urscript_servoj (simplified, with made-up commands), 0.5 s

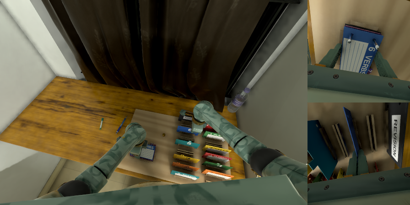R joints 22 22 -35 67 56 -89 -25, 418 -260 818, 0 -1 -100, 95 -31 0, 1. L joints 15 -3 -38 64 34 -90 -45, 345 48 789, 0 -1 -100, 95 -31 0, 76. Torso joints 512. Base. Camera 96 -6 1541, 60 -5 -80, -9 -100 0
right: servoj([0.3904, 0.3771, -0.6067, 1.1621, 0.9801, -1.5618, -0.4360])
right: rq_move(253)
left: servoj([0.2619, -0.0455, -0.6710, 1.1083, 0.5892, -1.5708, -0.7851])
left: rq_move(79)
set_torso([0.512])
set_base([0.000, 0.000, 0.0000])

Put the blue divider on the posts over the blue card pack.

right: servoj([0.3886, 0.3781, -0.6062, 1.1687, 0.9813, -1.5663, -0.4318])
right: rq_move(255)
left: servoj([0.2646, -0.0497, -0.6753, 1.0976, 0.5802, -1.5687, -0.7799])
left: rq_move(42)
